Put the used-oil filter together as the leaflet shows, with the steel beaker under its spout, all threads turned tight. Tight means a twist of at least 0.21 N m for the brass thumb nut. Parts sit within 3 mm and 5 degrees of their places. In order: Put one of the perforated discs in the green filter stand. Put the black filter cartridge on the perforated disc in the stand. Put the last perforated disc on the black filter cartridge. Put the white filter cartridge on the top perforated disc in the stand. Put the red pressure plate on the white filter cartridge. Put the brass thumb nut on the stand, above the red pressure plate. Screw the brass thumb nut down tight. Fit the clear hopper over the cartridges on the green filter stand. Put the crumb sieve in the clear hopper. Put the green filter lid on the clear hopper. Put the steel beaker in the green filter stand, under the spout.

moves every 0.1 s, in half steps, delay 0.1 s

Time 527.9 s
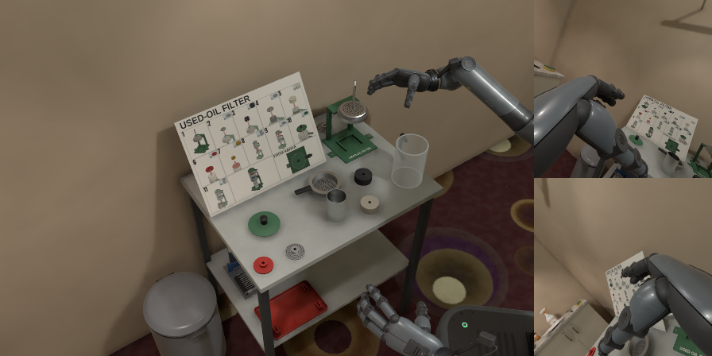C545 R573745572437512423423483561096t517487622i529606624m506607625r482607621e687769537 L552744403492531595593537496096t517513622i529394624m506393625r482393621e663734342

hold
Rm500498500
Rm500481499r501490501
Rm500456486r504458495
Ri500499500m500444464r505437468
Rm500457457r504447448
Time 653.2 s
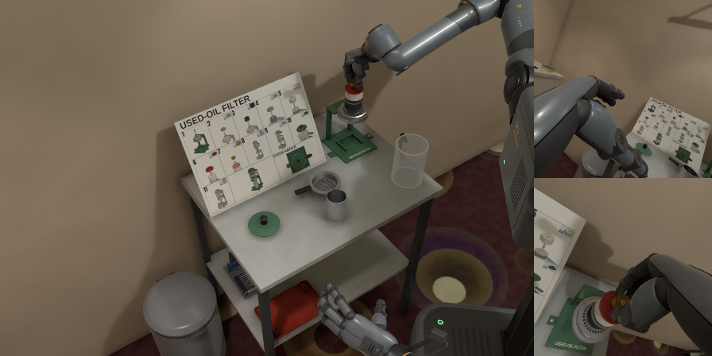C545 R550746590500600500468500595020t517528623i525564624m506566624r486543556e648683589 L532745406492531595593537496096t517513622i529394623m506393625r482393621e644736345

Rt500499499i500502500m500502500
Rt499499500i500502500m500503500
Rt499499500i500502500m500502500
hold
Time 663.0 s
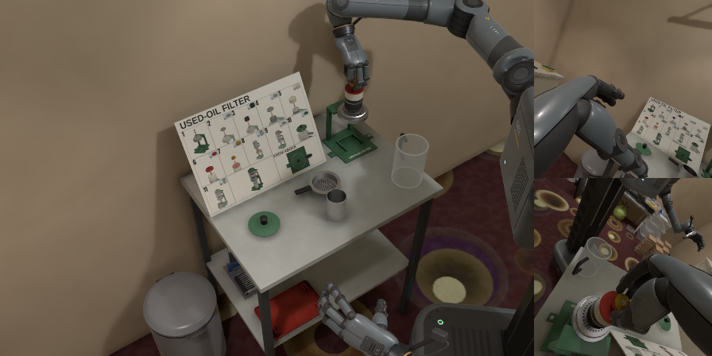C545 R551746591500600500537500407029t517524623i526569624m506570624r487540567e622695589 L532745406492531595593537496096t517513622i529394623m506393625r482393621e644736345

R500500500500500500500i500496500m500495500
Ri500496500m500499500
Rt500503500i500499500m500498499r500500499
Rt501514497i500495498m500493497r500500498
Rt502527492i499488496m500487495r500500497
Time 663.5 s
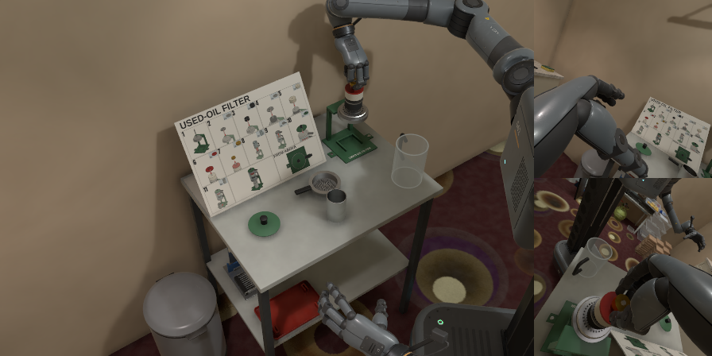C545 R551746590500600500537500407026t517524623i525565625m506567625r487540567e622695589 L532745406492531595593537496096t517513622i529394623m506393625r482393621e644736345

Rt504536484i499482493m500481491r500500497
R500498500500516500500t504534485r500500497
R500498500500558500500t504535485i498481493m500480491r500500497
R500498500499592502500t504534485r500500497
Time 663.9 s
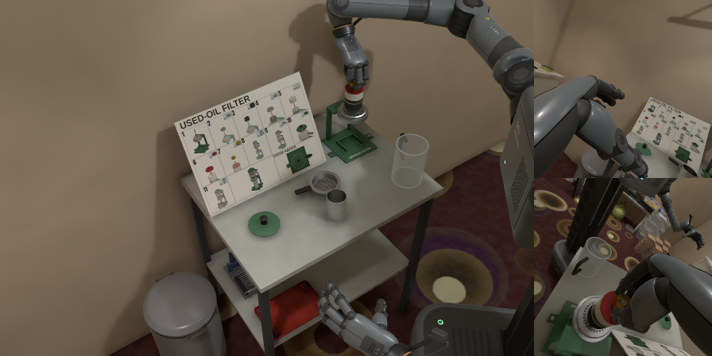C545 R551746591500600500532500405019t517529622i525564624m506565624r487540564e623695589 L532745406492531595593537496096t517513622i529394623m506393625r482393621e644736345

R500498500499604502500r500500497
R499498502499606502500t504532486i499483494r500500497
R497498503501606503500t504530488i499484495m500481492
R498496504501604503500t503528489m500482493r500501498
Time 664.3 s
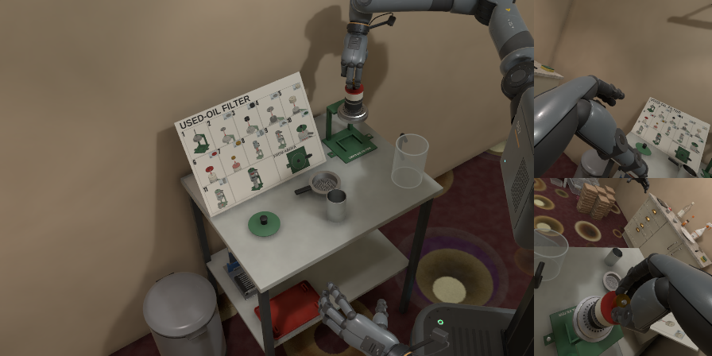C545 R551746590501600500460500408019t517529623i525564624m506566624r487540560e641686590 L532745406492531595593537496096t517513622i529394623m506393625r482393621e644736345

R498496506499600502500t503527489i499485495m500483493r500501498
R497498507499594502500t502526490i499486495
R499498508501580503500t502524492i499487496m500485494r500501499
R499496506501568503500t502522492i499488496
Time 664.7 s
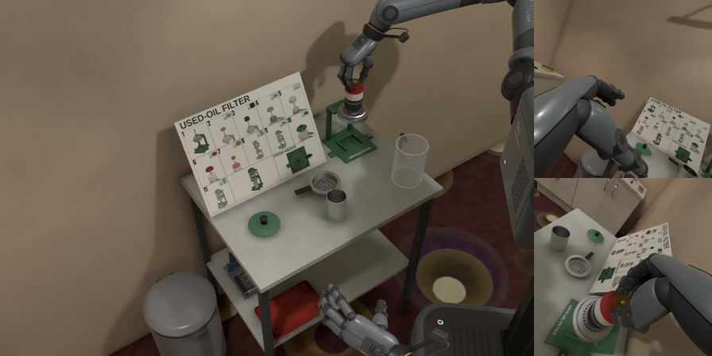C545 R551746590501600500408501461019t517529623i525564624m506565625r487541557e655671584 L532745405492531595593537496096t517513622i529394623m506393625r482393621e644736345

R499496506501562503500t502522493m500486494r500501499
R499498506502560501500t502521493i499489496e499458471
R500498504500560500500 L499498502
R502498505499562502500t502522492e500486491
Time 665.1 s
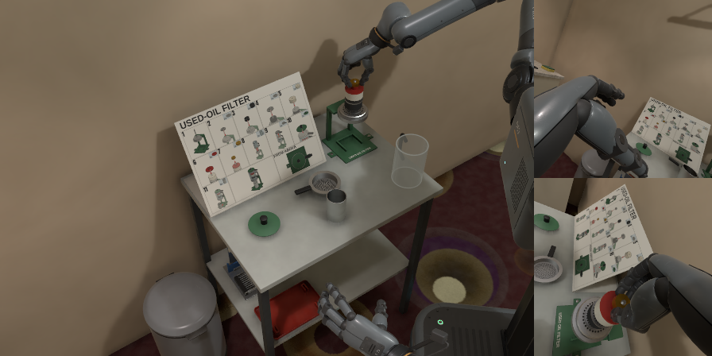C545 R551746590501600500400501509019t517528623i525564624m506565625r486542556e657662577 L532745405492531595593537496096t517513622i529394623m506393625r482393621e644736345

R503498503500572500500t503524492i499488497m500485494
R502498505502582501500t503525491i499488496m500484493
R502498505502580501500t504525491 L504498500
R504498506502572501500t505525491
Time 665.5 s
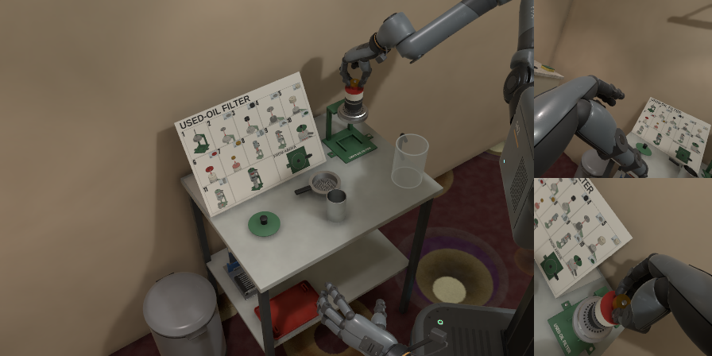C545 R550746590501600499419501558019t515529623i525563624m506566625r486542556e655662578 L532745406492531595593537496096t517513622i529394623m506393625r482393621e643736345

R506498507502562501500t506524492
R508498506502554501500
R508498506500544500500
R508498506501536498500t508524492i499490497
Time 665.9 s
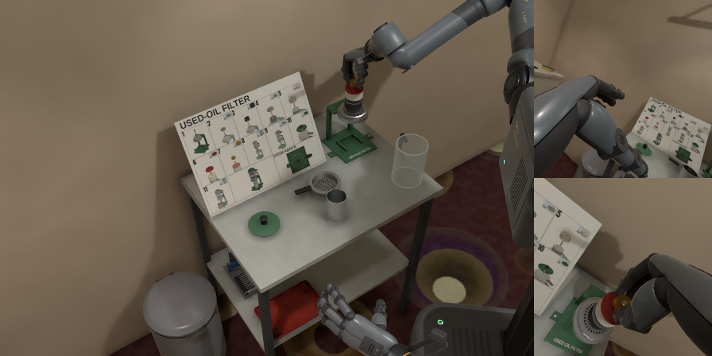C545 R550746590499600500453500588019t513529623i525562624m506566625r486542556e650675585 L532745406492531595593537496096t517513622i529394623m506393625r482393621e644736345

R509498504501522498500
hold
Rt509523492i499493497 L504498500
Rt510522493m500483493
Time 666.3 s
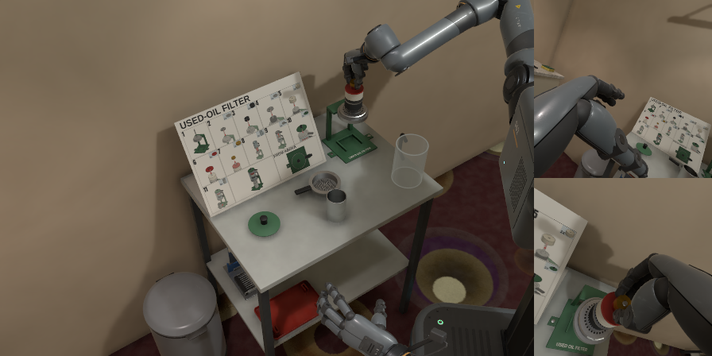C545 R550746590499600499467500594019t513528623i525561624m506567625r486542556e648683589 L532745406492531595593537496096t517513622i529394623m506393625r482393621e644736345

Rt507517495i500495498m500487495
Rt502506499i500498500m500496499
Rt498500500i500500501m500501500
Rt499499500i500501500m500501500
Rt499498500i500501500m500502500
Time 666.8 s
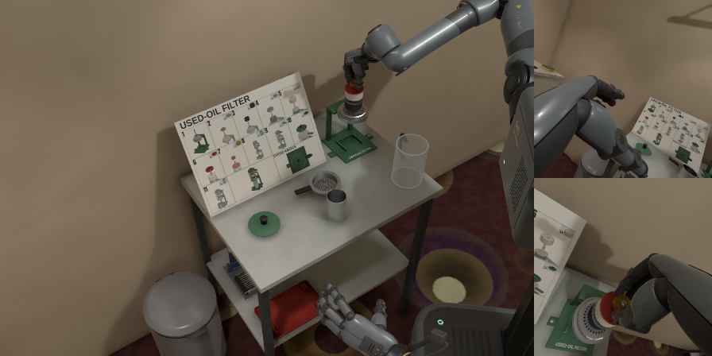C545 R550746590499600500467500595023t514527623i525564625m506568625r486542556e648683589 L532745406492531595593537496096t517513622i529394623m506393625r482393621e644736345

Rt499498499i500501499
Rt500495500i501505500m500505500r500499502
Rt502492500i501510499m500506499r500499505
R503500499t503494500i501510499r500500506
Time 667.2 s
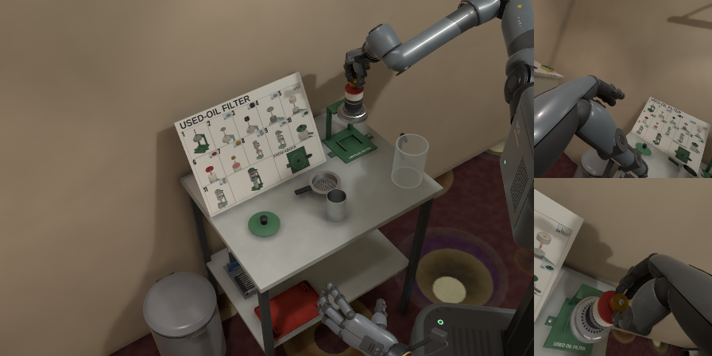C545 R551746591500600500468500595030t513523623i525568625m506572625r487542557e648683589 L532745406492531595593537495096t517513622i529394623m506393625r482393621e643736345

Rt503496501i501506500r500499505 L501500498
R498500499i500501501r500499505
Rr500499504
R500498500500498500500i500499500
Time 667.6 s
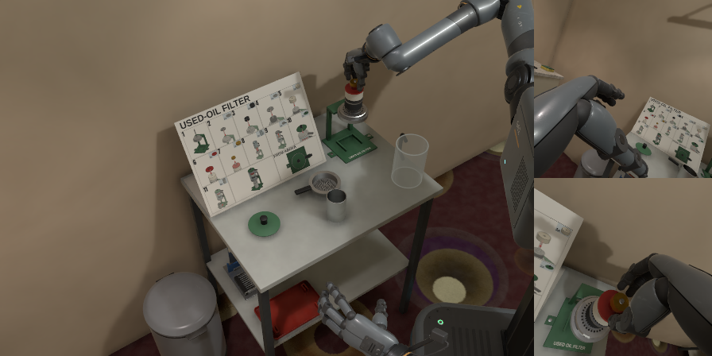C545 R551746590500600500469500595041t516518624i526576625m506575624r487541564e648683589 L532745406492531595593537496096t517513622i529394623m506393625r482393621e644736345

R500486500500490500500r500500502
R500474500500478500500
R503460499500470500500 L499500502
R503450499500466500500
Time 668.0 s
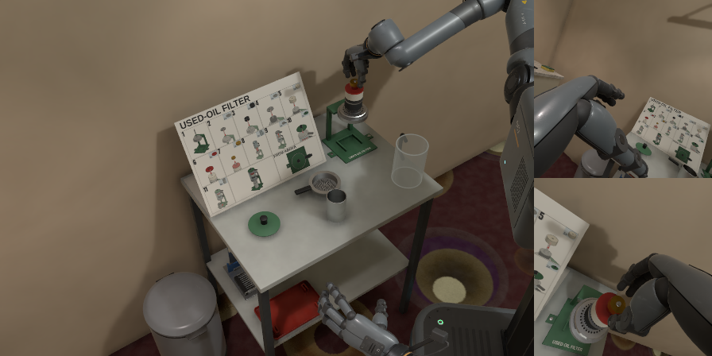C545 R551742591500600500458500591041t517518624i526575624m506575624r487540567e650677587 L532745406492531595593537496096t517513622i529394623m506393625r482393621e644736345

R500454500500464500500
R500464500500460500500
R501480503500446500500
R501492503500432500500
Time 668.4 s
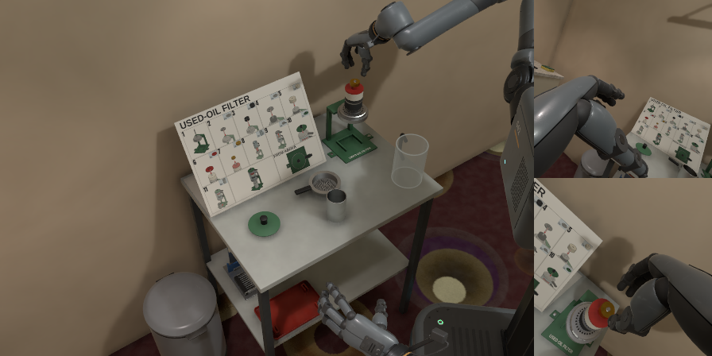C545 R551733590500600500432500574041t517518624i526575624m506575624r487540567e656662578 L532745406492531595593537496096t517513622i529394623m506393625r482393621e643736345

R502498501500426500500
R499498502500426500500
R498500504502432501500
R499500502503444499500 L500500500
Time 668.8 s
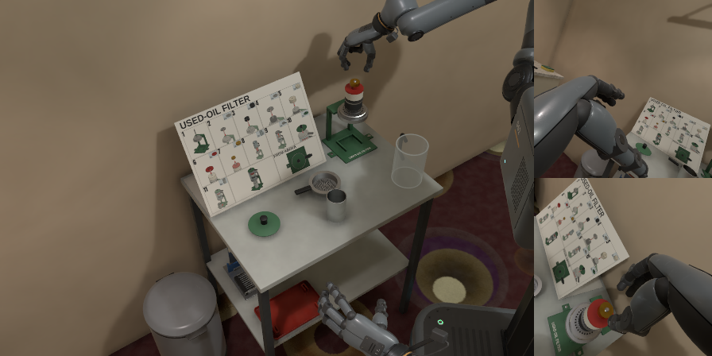C545 R551733591500600500404500527041t517518624i526575624m506575624r487540567e661659574 L532745406492531595593537496096t517513622i529394623m506393625r482393621e643736345

R500500500501468498500
hold
R503500499500498500500
hold
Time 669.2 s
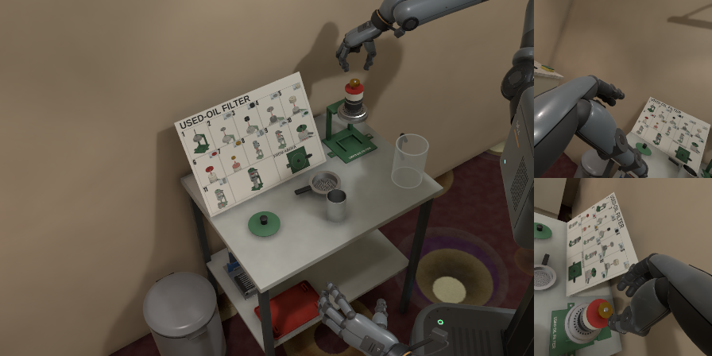C545 R551733591500600500400500507041t517518624i526575624m506575624r487540567e662663577 L532745406492531595593537496096t517513622i529394623m506393625r482393621e644736345

R500500500
hold
Rt500494500i501509500m500503500r500500501
Rt499476499i503527496m500519499r500502515
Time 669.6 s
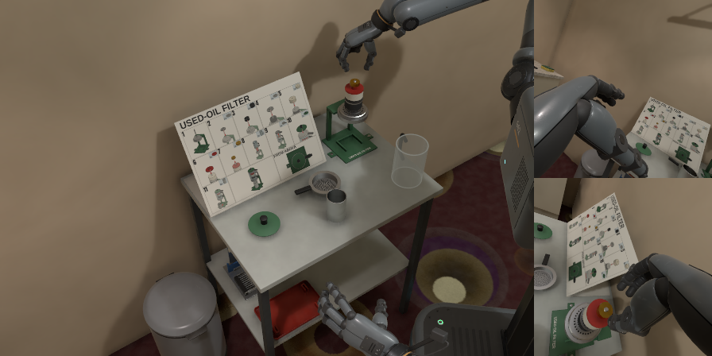C545 R551733591500600500400500507041t517518624i526575624m506575624r487540567e662662577 L532745406492531595593537496096t517513622i529394623m506393625r482393621e644736345

Rt500457492i504544489m500534495r499526541
Rt500455485i504542484m500548485r495562545
Rt501469485r493587520
Rt501484489i502514491m500520490
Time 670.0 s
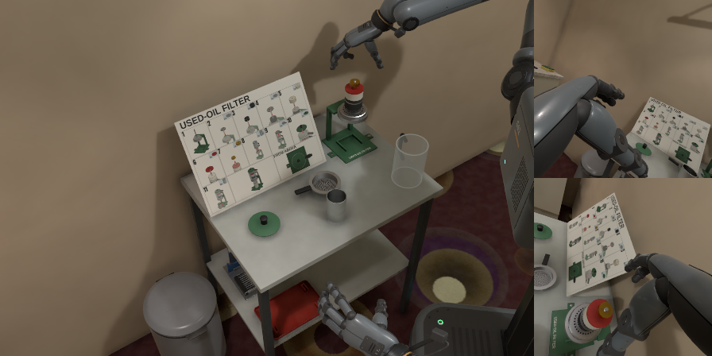C545 R551733591500600500400500507096t516474616i531621613m506616617r484578614e662662577 L532745406492531595593537496096t517513622i529394623m506393625r482393621e644736345

Rm500509494
Rt500496496i500503498r499510494
Rt500498497i500501499
hold
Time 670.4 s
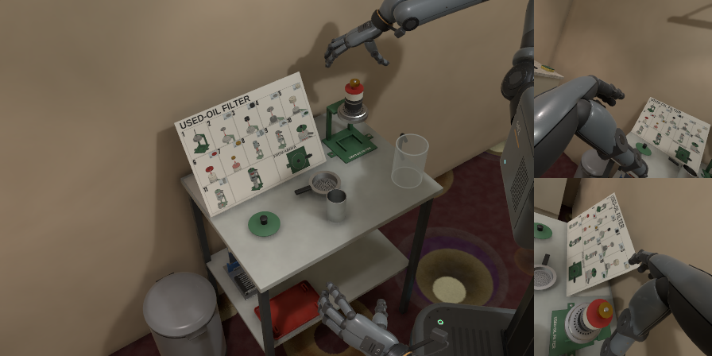C545 R551733591500600500400500507096t517464607i532629607m506631608r480630604e662662577 L532745406492531595593537496096t517513622i529394623m506393625r482393621e644736345

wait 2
R497498501500502500500
R492496503502506501500
R485496504501508503500
R479494504500510504500
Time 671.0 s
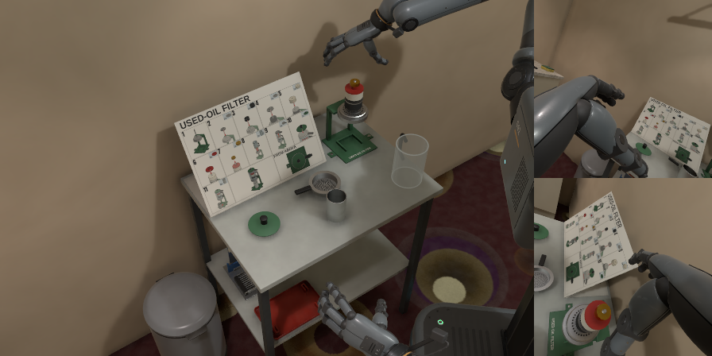C545 R550732591500600501401500510096t517464607i532630607m506631608r480630604e661663577 L532745406492531595593537496096t517513622i529394623m506393625r482393621e644736345

R473488506500514504500
R467486505501518507500e483502504
R462484503500520511500e481500505
R456480501498520514500e480504506
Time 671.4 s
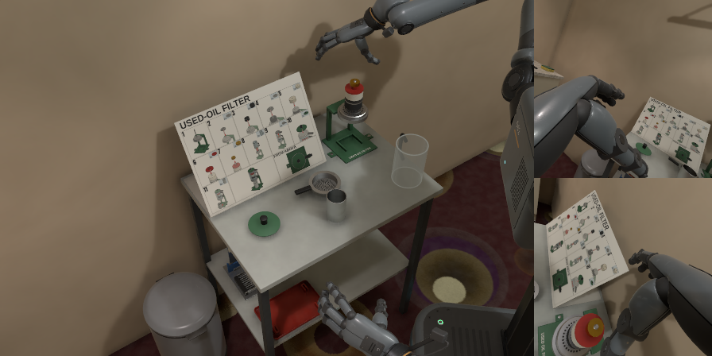C545 R543730592495600501403495522096t517464607i532630607m506631608r480630604e658664578 L532745406492531595593537496096t517513622i529394623m506393625r482393621e644736345

R450476500496522518500e479508508
R448474499493524521500e480512511
R445470496491524526500e482514512
R447466492489524530500e483514510
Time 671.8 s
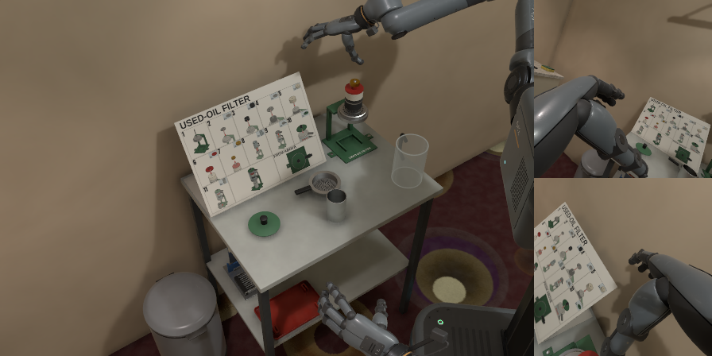C545 R531724592481598499410483539096t517464607i532630607m506631608r480630604e653666580 L532745406492531595593537496096t517513622i529394623m506393625r482393621e644736345

R448464488486524533500e484518511
R450458489482522536500e486520511
R455458489480520537500e488524512
R460456491478518536500e492526514
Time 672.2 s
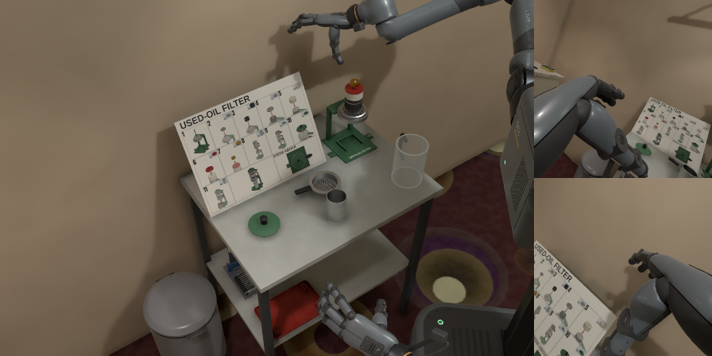C545 R519715590457590494425468557096t517464607i532630607m506631608r480630604e650670583 L532745406492531595593537496096t517513622i529394623m506393625r482393621e644736345

R468454493475516537500e494528513
R475454493474514539500e499528513
R480454496475514537500e502528512
R489458500474512535500
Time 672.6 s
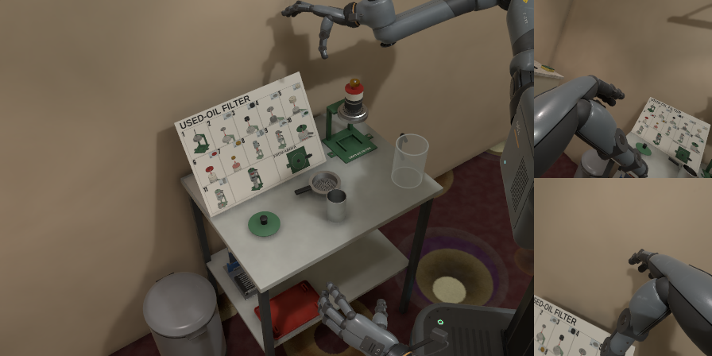C545 R512704589432572486443461572096t517464607i532630607m506631608r480630604e648675585 L532745406492531595593537496096t517513622i529394623m506393625r482393621e644736345

R495460502475508533500
R497460501478506530500
R501466503480504526500
R505472504483502523500e509514504
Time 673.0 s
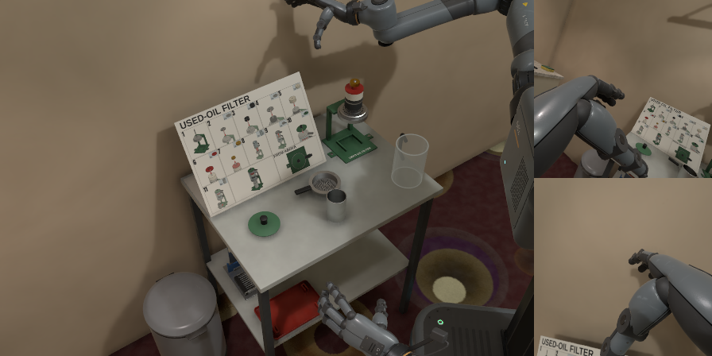C545 R510695589417552480458463583096t517464607i532630607m506631608r480630604e649679587 L532745406492531595593537496096t517513622i529394623m506393625r482393621e644736345

R504476506485502520500e506510502
R505482504487502514500e506508502
R504484502493502512500e506508502
R503494503495500507500e504502500
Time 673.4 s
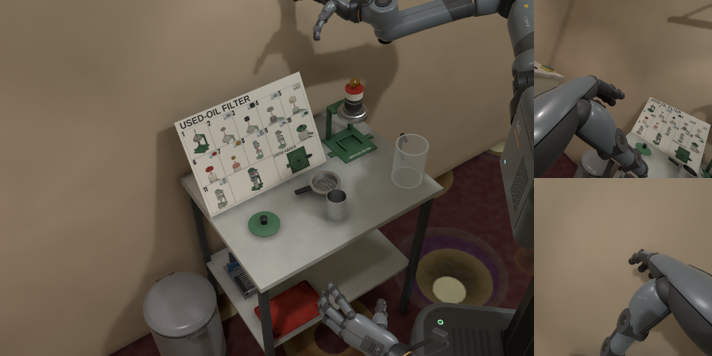C545 R511689590410538477464466587096t517464607i532630607m506631608r480630604e651682588 L532745406492531595593537496096t517513622i529394623m506393625r482393621e644736345

R501496503497500503500e502504501
Re500502500
R501498498
hold
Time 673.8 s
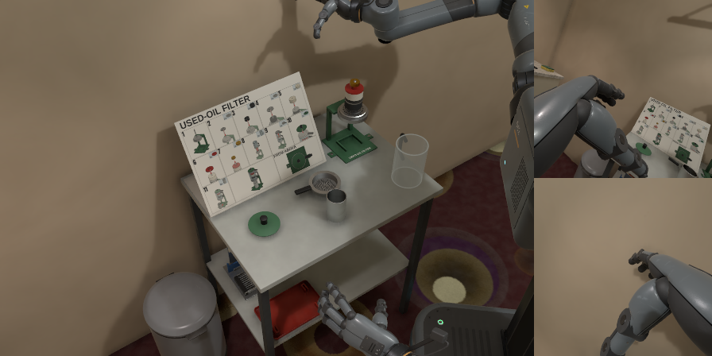C545 R511688590409535477465467588096t517464607i532630607m506631608r480630604e651683588 L532745406492531595593537496096t517513622i529394623m506393625r482393621e644736345

hold
R511512490502494496500t500505504i499494505m500494505r501495505
R525526478501488494500t500509508i499489509m500489509r501489509
R544534464500482489500t500512510i499488510m500488510r501489509
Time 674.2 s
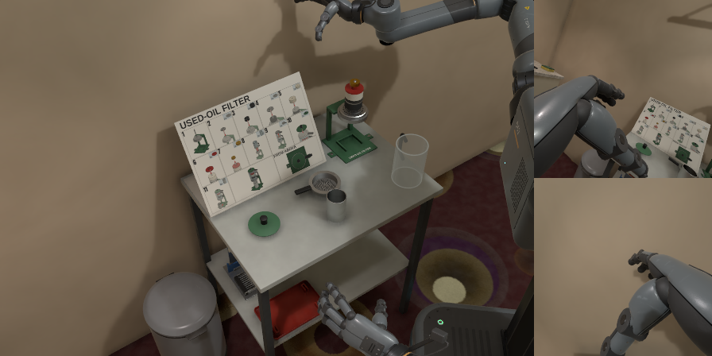C545 R513690588411537475462467586096t517466608i531627609m506628610r480628606e653684588 L532745406492531595593537496096t517513622i529394623m506393625r482393621e644736345

R557536453503474484500t500512508i499488509m500488509r501488509e561544500
R565536452503472484500t500505503i500499500m500500499r501495504e562526492
R565536452505472483500t499513506i500493502m500497500r500496503e562514488
R562538457507470483500t500498499i500497502m500497502r500498501e559508484
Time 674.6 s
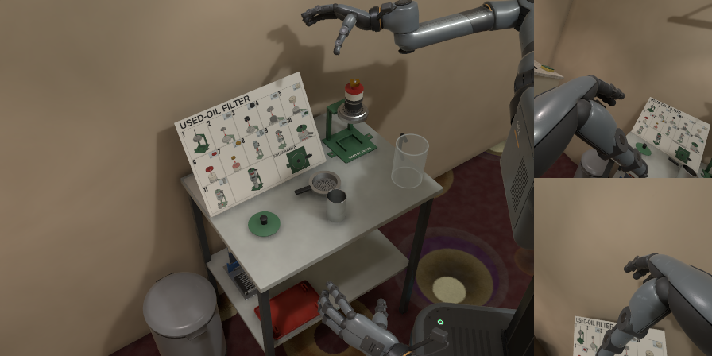C545 R526699578421547460443471577096t517477617i530616617m506618618r481616616e664694589 L532745406492531595593537496096t517513622i529394623m506393625r482393621e644736345

R560540463507470483500i500498502m500497503r500498501e555502483
R557540468507470483500t500497498i500500502m500497503e549494482
R557542470508470482500t500513504i500497501m500499500e540490483
R556544472510472482500t500529507i499488503m500495500e537510485
